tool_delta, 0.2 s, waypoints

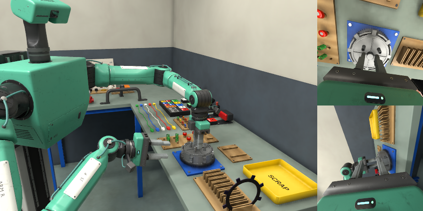R 24 438 775, 95 16 26, -16 99 -5, 40. L 169 499 930, -1 100 0, 28 0 -96, 29. Base. Camera 585, 0 33 95, 100 0 0

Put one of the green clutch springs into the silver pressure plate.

R500500500500500500500 L498490475500500498500 B500500500
